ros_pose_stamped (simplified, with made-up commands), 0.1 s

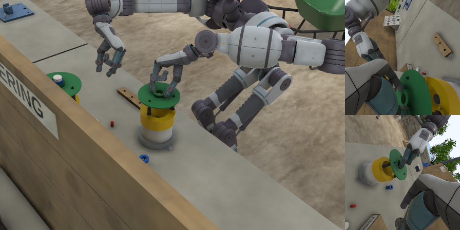R 856 141 273, 51 25 -82, -44 90 1, 12, tips 21 35 153, 23 82 154, 8 54 93. L 704 302 241, 49 29 -82, -54 84 -2, 22, tips 20 -28 153, 23 -87 155, 9 -55 79. Camera 1361 1361 1159, -43 -63 -64, -86 51 8
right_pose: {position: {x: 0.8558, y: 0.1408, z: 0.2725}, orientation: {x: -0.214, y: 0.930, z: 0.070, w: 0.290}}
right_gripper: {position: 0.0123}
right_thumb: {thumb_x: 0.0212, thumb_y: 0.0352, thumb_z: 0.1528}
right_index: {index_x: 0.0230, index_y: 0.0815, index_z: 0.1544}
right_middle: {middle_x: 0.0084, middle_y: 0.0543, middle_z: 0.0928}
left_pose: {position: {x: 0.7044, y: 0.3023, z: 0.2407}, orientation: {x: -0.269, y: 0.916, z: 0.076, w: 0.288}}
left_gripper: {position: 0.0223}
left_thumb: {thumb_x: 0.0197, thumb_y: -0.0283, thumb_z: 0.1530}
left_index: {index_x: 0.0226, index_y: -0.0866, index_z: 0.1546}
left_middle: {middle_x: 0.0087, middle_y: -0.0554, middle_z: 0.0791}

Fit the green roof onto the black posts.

right_pose: {position: {x: 0.8562, y: 0.1411, z: 0.2723}, orientation: {x: -0.214, y: 0.930, z: 0.070, w: 0.290}}
right_gripper: {position: 0.0122}
right_thumb: {thumb_x: 0.0214, thumb_y: 0.0346, thumb_z: 0.1529}
right_index: {index_x: 0.0226, index_y: 0.0814, index_z: 0.1544}
right_middle: {middle_x: 0.0083, middle_y: 0.0538, middle_z: 0.0928}
left_pose: {position: {x: 0.7055, y: 0.3026, z: 0.2332}, orientation: {x: -0.268, y: 0.917, z: 0.076, w: 0.287}}
left_gripper: {position: 0.0076}
left_thumb: {thumb_x: 0.0247, thumb_y: -0.0513, thumb_z: 0.1475}
left_index: {index_x: 0.0256, index_y: -0.0656, index_z: 0.1491}
left_middle: {middle_x: 0.0087, middle_y: -0.0549, middle_z: 0.0793}
